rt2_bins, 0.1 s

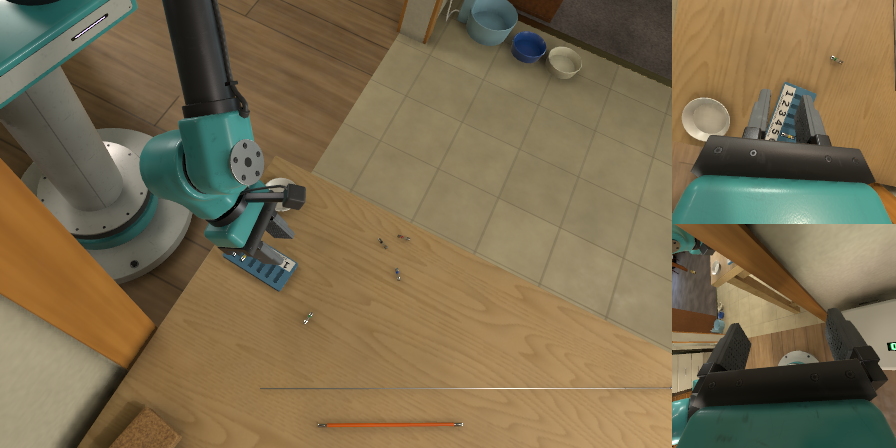R 393 -383 143, 73 40 -56, 18 -90 -41, 94. L 732 -18 49, 58 19 -80, 31 -95 0, 32. Camera 928 -232 767, -19 38 -91, 79 61 9

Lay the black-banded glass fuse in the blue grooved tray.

0 128 128 128 128 128 128 0 135 135 129 129 128 142 167
